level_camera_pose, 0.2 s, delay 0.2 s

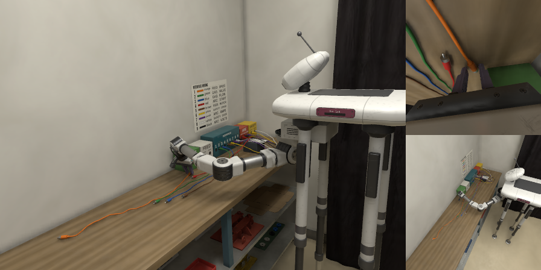R -123 646 1594, 21 90 37, -86 0 51, 26. Base. Camera 668, -2 26 97, 100 7 0
R469661649521590537414500551026 B500500500

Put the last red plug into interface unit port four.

R471653645516596524418500557026
